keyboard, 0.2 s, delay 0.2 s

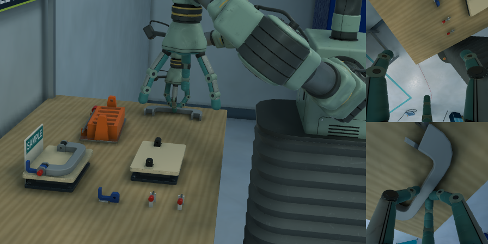R 12 628 2144, 0 100 -6, 13 6 99, 15, tips 0 -24 146, 6 9 142, -6 9 142. L 18 321 1189, 0 100 0, 10 0 100, 142, tips 0 82 147, 71 -41 147, -71 -41 147. Base. Camera 647, 2 30 95, 100 -6 0

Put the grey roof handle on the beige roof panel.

R> d1 r34 s29 i1 e14 x15
